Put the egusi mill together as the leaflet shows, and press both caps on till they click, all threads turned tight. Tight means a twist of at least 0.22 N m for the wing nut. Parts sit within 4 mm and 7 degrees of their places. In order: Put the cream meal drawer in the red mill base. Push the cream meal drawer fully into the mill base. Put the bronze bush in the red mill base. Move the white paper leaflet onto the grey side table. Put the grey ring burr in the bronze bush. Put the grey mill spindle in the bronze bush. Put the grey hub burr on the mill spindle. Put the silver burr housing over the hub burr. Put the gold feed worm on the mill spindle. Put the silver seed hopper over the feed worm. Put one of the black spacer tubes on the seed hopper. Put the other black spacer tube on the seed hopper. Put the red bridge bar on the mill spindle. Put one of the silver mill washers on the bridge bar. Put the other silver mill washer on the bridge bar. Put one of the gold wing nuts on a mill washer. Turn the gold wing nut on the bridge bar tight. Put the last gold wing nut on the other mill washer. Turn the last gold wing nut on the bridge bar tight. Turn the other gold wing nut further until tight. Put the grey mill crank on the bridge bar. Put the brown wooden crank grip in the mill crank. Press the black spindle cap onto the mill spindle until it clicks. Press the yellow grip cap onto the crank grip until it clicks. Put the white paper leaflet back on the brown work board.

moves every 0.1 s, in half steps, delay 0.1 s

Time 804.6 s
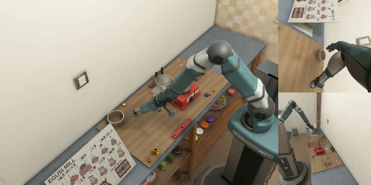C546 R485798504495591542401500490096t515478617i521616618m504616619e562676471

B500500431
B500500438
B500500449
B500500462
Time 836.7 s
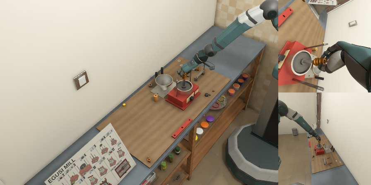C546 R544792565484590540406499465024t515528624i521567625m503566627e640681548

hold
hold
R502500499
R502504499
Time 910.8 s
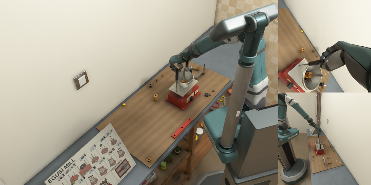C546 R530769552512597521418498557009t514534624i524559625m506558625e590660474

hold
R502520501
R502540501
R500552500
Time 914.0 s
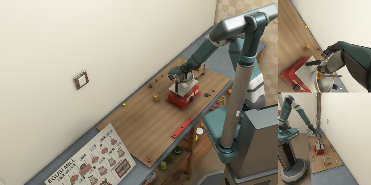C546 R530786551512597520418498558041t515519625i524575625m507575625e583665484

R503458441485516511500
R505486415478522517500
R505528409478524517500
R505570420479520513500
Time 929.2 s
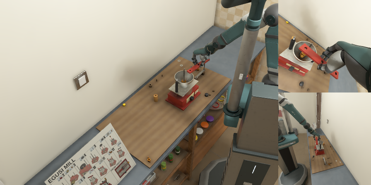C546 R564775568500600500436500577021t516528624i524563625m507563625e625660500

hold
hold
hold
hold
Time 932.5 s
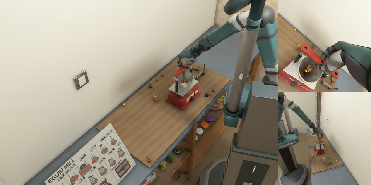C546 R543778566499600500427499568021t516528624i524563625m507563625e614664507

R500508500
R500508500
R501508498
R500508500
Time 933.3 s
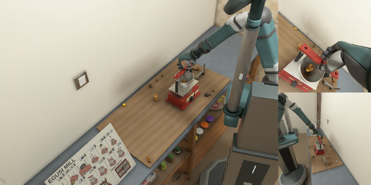C546 R543782566499600500427499568021t516528624i524563625m507563625e611666509

R500508500
R500508500
R500508500
R500508500
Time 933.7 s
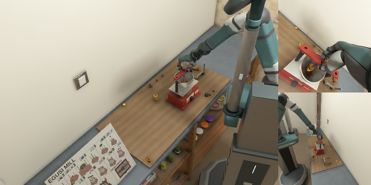C546 R543785566499600500427499568021t516528624i524563625m507563625e610667510

R500508500
hold
R501500498
hold
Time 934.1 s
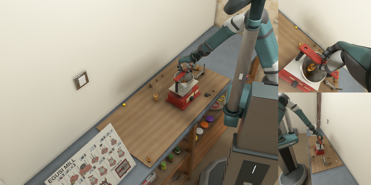C546 R543786566499600500427499568021t516528624i524563625m507563625e609667510

hold
R502504501
R502510501
R502514501
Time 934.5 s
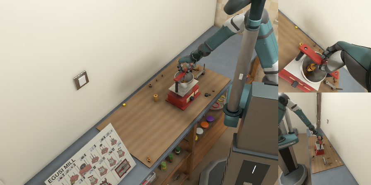C546 R543788566499600500427499568021t516528624i524563625m507563625e609668511

R502514501
R501512498
R501510498
hold
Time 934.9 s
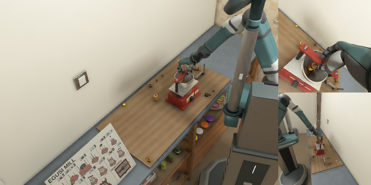C546 R543790566499600500427499568021t516528624i524563625m507563625e607669513

hold
hold
R500500500t501510498i499495499m500495498
Rt501500500i500499500m500499500
Rt500498500i500502500m500502500
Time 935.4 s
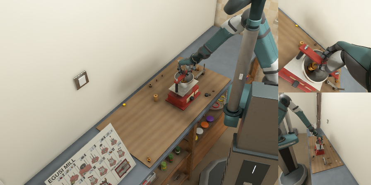C546 R543791566499600500427499568022t516526625i524563626m507563625e607669513

Rt500496500i500504500m500504500
Rt500493500i500510500m500510500
Rt500493500
Rt500497500i500506500
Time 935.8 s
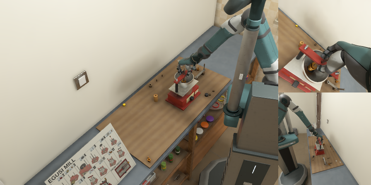C546 R543791566499600500427499568037t516520625i524572626m507572626e607669513

hold
hold
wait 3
R500476500
R500448500
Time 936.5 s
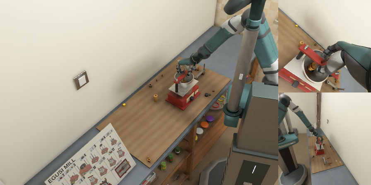C546 R543789566499600500427499568039t516520625i524574626m507574626e608668512

R501426498
R501420498
R500432500
R500450500
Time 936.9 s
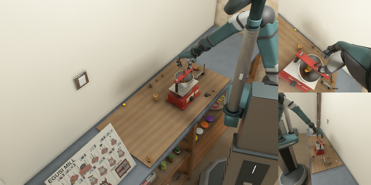C546 R543774566499600500427499568039t516520625i524574626m507574626e616663505

R500474500
hold
hold
hold
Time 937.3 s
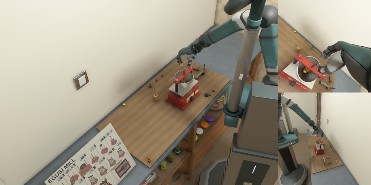C546 R543771566499600500427499568039t516520625i524574626m507574626e617662503

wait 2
Rt499497501i499504501m499495498
Rt499488502i497515502m498483487
Rt500477500i496524500m498471467
Rt500473498i495526497m500476458
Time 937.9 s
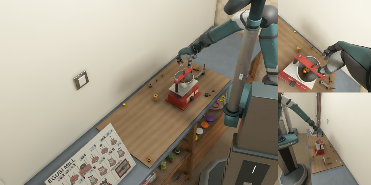C546 R543771566499600500427499568048t515508626i522588628m505556611e617662503

Rt500479497i494518496m501488464
Ri495509497
Rm501500492
hold
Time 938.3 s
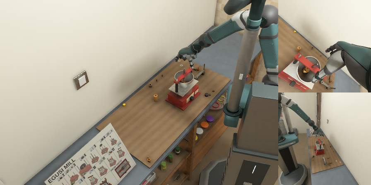C546 R543771566499600500427499568071t515488623i516605624m506544575e617662503

Rm500500499
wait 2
R503506525500504500500t500515502i500484501
R506514553500508500500t501516501i500482498
R509524582500512500500t500514498i500484495
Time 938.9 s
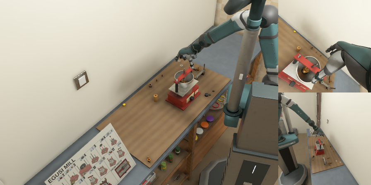C546 R543772569499600500428499570060t515495625i515597625m506544575e615664506

R512530603500516500500t500509493i501486483
R514534617500518500500t500511486i501489485
R515536625500518500500t501510485i501490490
R517536629502516501500t501511488
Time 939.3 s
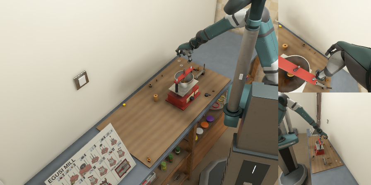C546 R545778591500600499437500578034t516512615i516577609m506544575e609672520

R518536628503516500500t501510494i500495500
R519536626503514500500t499501500i500497499m500500499
R516536626502514501500t500508498i501489497m500500497
R516538626502514501500t500502499i500499500m500499500
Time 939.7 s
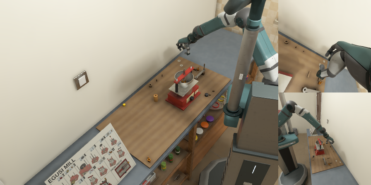C546 R548787621500600500447500585021t516520607i517570607m506544573e605685537

R516544623502512501500t501503499i500501501m500500501
R516562613503510500500t501505498i501497499m500501500
R513582598503508500500t500500501i500501500m500501501
R509602569502506501500t500499500
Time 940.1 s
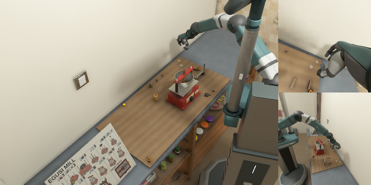C546 R550797642500600500453500588015t517526605i518567607m506544573e603705551

R507616542t500497501
R503614518
R502602507
R502578501502500501500
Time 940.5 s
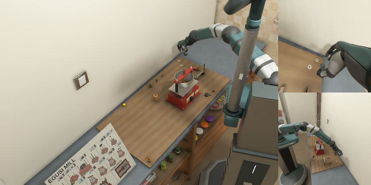C546 R551820650500600500455500589018t517524606i517570607m506544575e602725558

R500554500
R500528500
hold
hold
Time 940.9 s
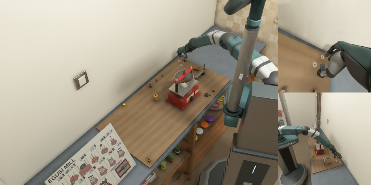C546 R551830650500600500455500589019t517523606i517570607m506544575e601730559

hold
hold
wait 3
R500522500
R498542499
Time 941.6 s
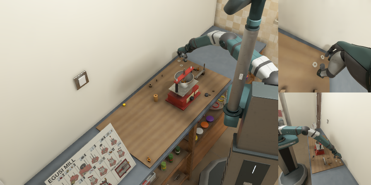C546 R551832650500600500455500589019t517523606i517570607m506544575e601732559

R498556499
R499552502
R500546500
R500538500
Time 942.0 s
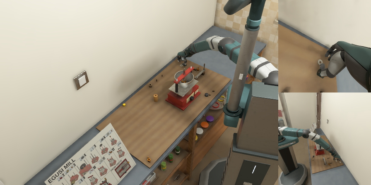C546 R551843650500600500455500589019t517523606i517570607m506544575e601742560

R500522500
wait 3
R500500500
hold
R498500499
hold
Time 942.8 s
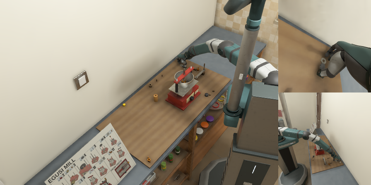C546 R551845650500600500455500589019t517523606i517570607m506544575e601744560

hold
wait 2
R500502500
R500504500
R500506500
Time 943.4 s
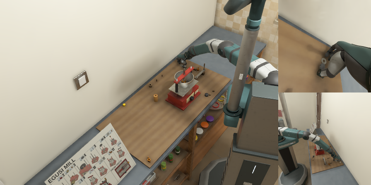C546 R551846650500600500455500589019t517523606i517570607m506544575e600745560

hold
Ri500501501
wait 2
Rt500505500i500496501
hold
R501506498i500495500
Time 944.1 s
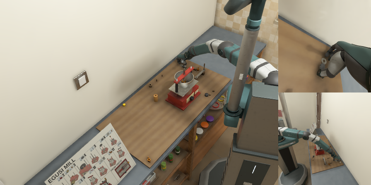C546 R551846650500600501455499589015t517526606i517568608m506544575e600745560

Ri501495500
Rt501502500i501495500
Rt500497500i500495500
Ri500495500
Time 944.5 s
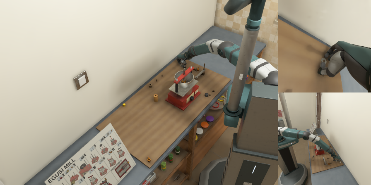C546 R551846650500600501455499589010t517529606i518564607m506544575e601745560

R501506498
Ri501496500
Ri500496500
Ri500496500
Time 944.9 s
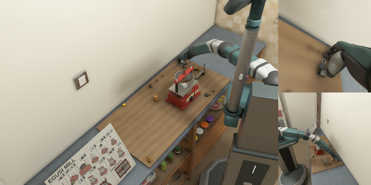C546 R551846650500600501455499589012t517526606i518561607m506544575e601746560

Ri500496500
Rt500501500i500499500m500500499
Rt500504499i500498499m500500497
Ri501497499
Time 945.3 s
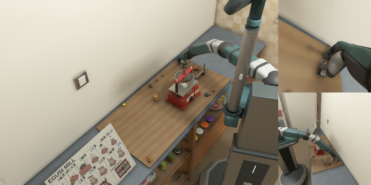C546 R551846650499600501455499589011t517526606i518559607m506544574e600746560

Rm500500497
Rt501502499m500500497
Rm500500497
Rt500502499m500500497
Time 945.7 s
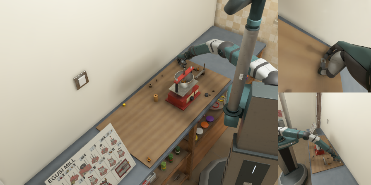C546 R551846650499600501455499589009t517528606i519559608m506544570e601745560

R501502498m500500497
R501496498
R501490498m500500497
R501482498
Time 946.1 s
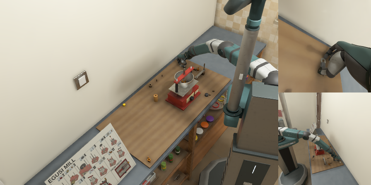C546 R551845650500600500455500589008t517528606i519560608m506544567e601744560

R500474500
R500466500
R505450491
R513430474
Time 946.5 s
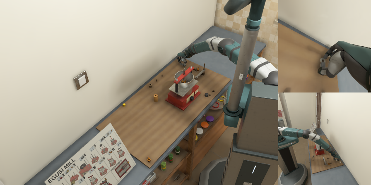C546 R551838649500600500455499589008t517529606i519559608m506544565e601736559

R522412456
R531400443
R534392435
R537390432
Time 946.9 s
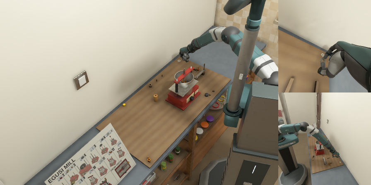C546 R556821640499600501455499589008t517529606i519559608m506544565e604709553

R537392432
R537392429
R532396425
R522404415498496499500
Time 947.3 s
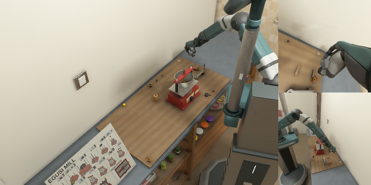C546 R563798626499600501455499589008t517529606i519559608m506544565e611685540

R506424400498492499500i500495497
R485452385498486499500
R469476380497482497500
R459492379496480499500
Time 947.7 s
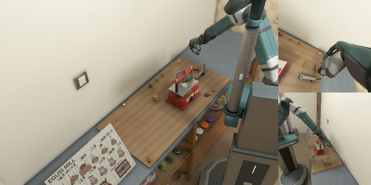C546 R564784604500600502449498586008t517528607i518559608m506544565e615671523

R460500391497482500500
R465508410497484500500
R473516437497488500500
R484526466
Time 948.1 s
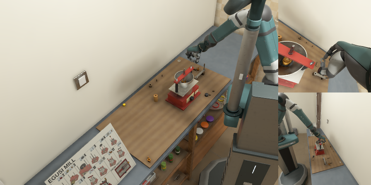C546 R557784583500600501439500579008t517528607i518559608m506544565e614667515

R490524487500498500500
R497514495500498500500
hold
hold
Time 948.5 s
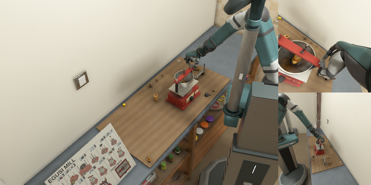C546 R555788580500600500437500578008t517528607i518559608m506544565e612668516

hold
hold
hold
R500500500
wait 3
R502500501498500499500
R502500501497500497500
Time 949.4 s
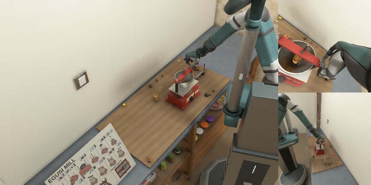C546 R555788580500600500437500578008t517528607i518559608m506544565e612668516

R502500501495500496500
R502500501495500496500
R500500503495500496500
R502502501497498495500
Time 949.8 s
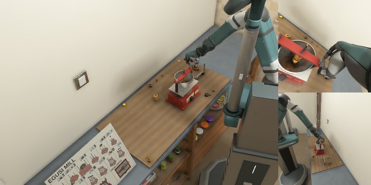C546 R556788581503600497437504578008t517528607i518559608m506544565e612669517

R502502501
R502500501497500497500
R502500501495500496500
R502502501495500496500
